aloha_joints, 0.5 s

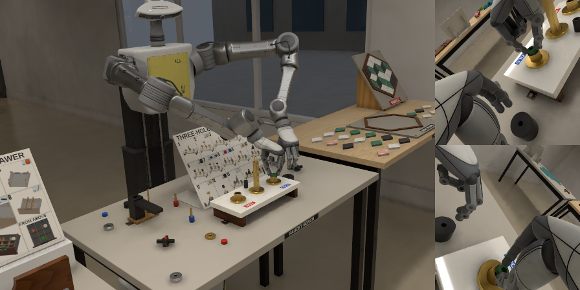R joints 81 30 -104 96 37 -41 78, 656 64 105, 0 0 -100, 81 59 0, 5, tips 16 36 135, 17 65 136, 7 48 70, -11 45 62. L joints 85 61 -129 112 2 -28 112, 598 212 86, 0 0 -100, -91 41 0, 61, tips 12 -12 134, 25 -90 135, 7 -90 135, -11 -43 71. Torso joints 808. Base. Camera 1692 -1122 717, -72 63 -30, 67 74 -6
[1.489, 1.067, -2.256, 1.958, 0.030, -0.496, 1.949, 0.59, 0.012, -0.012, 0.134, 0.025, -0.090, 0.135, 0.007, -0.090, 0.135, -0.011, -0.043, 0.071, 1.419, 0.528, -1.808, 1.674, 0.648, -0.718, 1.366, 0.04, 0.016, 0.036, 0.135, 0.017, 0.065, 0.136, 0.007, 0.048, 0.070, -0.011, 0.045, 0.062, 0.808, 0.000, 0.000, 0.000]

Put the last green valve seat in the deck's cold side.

[1.492, 1.068, -2.258, 1.961, 0.031, -0.496, 1.948, 0.59, 0.012, -0.012, 0.134, 0.025, -0.089, 0.135, 0.007, -0.089, 0.136, -0.011, -0.043, 0.072, 1.447, 0.549, -1.826, 1.683, 0.668, -0.695, 1.366, 0.00, 0.017, 0.045, 0.133, 0.018, 0.056, 0.134, 0.007, 0.048, 0.070, -0.011, 0.045, 0.062, 0.807, 0.000, 0.000, 0.000]
